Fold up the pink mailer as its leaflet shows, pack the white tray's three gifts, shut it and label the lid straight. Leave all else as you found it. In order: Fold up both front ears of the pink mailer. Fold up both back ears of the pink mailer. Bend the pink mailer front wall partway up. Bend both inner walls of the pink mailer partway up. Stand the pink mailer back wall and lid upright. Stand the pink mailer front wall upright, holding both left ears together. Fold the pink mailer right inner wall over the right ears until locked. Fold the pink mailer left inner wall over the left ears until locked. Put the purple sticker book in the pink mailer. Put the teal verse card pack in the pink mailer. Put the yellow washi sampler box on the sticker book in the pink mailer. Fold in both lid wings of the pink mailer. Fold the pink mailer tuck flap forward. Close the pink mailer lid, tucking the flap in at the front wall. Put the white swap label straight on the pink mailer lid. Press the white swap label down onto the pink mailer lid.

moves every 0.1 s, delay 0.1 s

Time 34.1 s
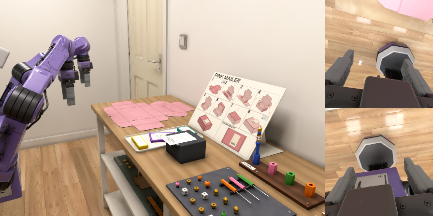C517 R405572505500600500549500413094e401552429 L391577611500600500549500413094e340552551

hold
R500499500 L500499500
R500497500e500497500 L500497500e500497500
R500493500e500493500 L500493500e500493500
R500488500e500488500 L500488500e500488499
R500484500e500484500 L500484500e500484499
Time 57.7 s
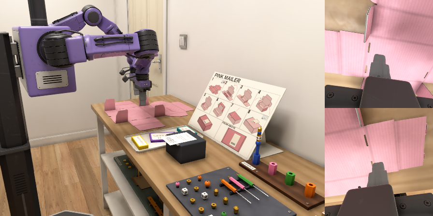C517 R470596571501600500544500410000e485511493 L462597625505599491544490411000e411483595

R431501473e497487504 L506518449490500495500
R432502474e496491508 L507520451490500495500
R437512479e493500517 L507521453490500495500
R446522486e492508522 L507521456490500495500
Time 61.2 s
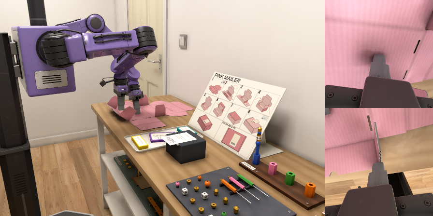C517 R450599566497600498544500410000e483512497 L466617598515595473542469415000e414495600

R527506514497500507500
R510504505499500502500
R491501495502500497500e501496497
R476499488504500493500e500489498
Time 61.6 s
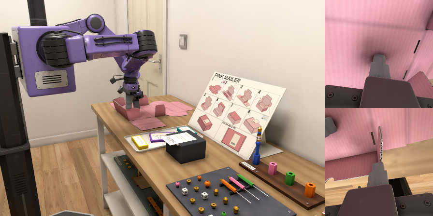C517 R457599569491599496544500410000e483514497 L466617598515595473542469415000e414495600

R470501485504500492500e499488500 L498506501500500501500
R472501486503500494500e497489504 L494493511504500503500
R477501486e499494501 L487480525508500505500
R493501479e504495488 L480476541510500506500
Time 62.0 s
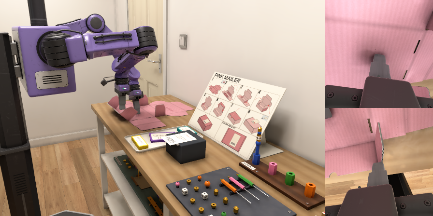C517 R447599564500600500544500410000e483510497 L465616600513596474543471414000e414492598

R510501470e509495473 L474479551510500505500
R527503466e512499462 L469489556509500505500
R538506468499500500500e511503461 L467496559508500504500
R546511474498500499500e509505464 L466501561507500504500
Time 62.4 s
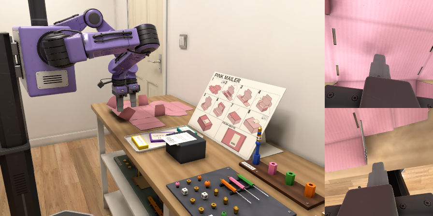C517 R451600555500600500544500410000e487509486 L456609616508599485544483412000e411487599

R549514479e507508467 L466504561507500504500
R550515483498500499500e505510473 L465504561507500504500
R550515484498500499500e504510475 L465503561507500504500
R551515484498500499500e502510481 L466502561507500503500
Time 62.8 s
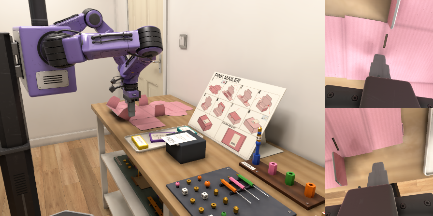C517 R467604548501600498544498410000e488512476 L445611637503600493544492411000e408488607

R551515485498500499500e502511481 L466502561507500503500
R551516485498500499500 L466503561507500504500
R548515486 L467502558507500504500
R535511489499500499500 L476502541
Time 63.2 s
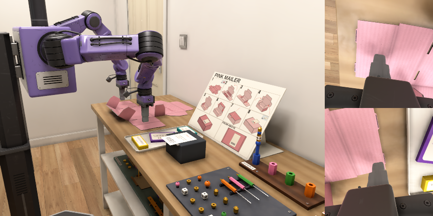C517 R484609543501600496544496411000e489516470 L433611658499600501545501410000e404491614

L487501522503500501500
L496500507
R501500499500500499500
R500500500 L500500499501500500500
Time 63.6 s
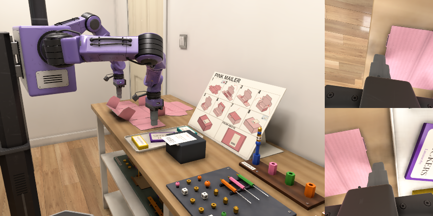C517 R491611541502600496544495411000e489516469 L429612666498600504544504411000e403492616

hold
hold
hold
hold
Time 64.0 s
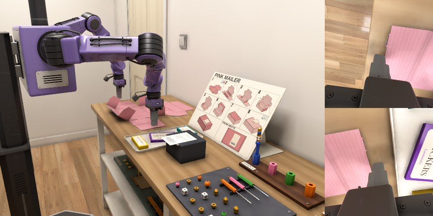C517 R491611541502600496544495411000e489516470 L429612666498600505544505411000e404492616

hold
R499500500
L501500499
R499500500
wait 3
R502509503500499500500 L497508501500499500500
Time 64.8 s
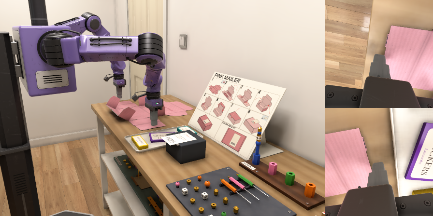C517 R491612541502600496544495411000e489516470 L429612665498600505544505411000e404492616

R503517506500498500500 L495516501500498500500
R503520506 L495520500
R501516506 L498516500
R500509504 L501509498
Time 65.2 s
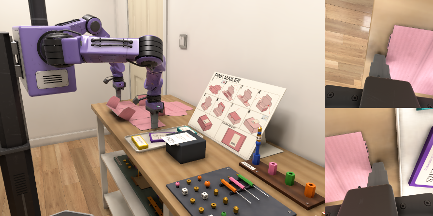C517 R492617543502600495546495411000e489519473 L428617665498600504546505411000e404496617

R498504503 L502503497
R497501504e500503503 L503501494
R496499506e499503504 L503499494
R496494507e500499501 L503494495
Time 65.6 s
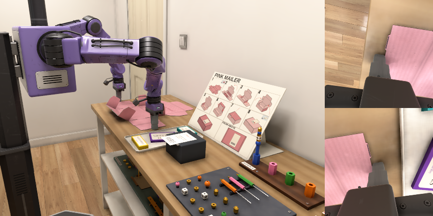C517 R491618543503600495546494411000e489520474 L428618664498600505546506411000e405496617

R497487506e500496499 L503487497
R496479506 L503480495
R496472507 L504473492
R494468510 L506469488
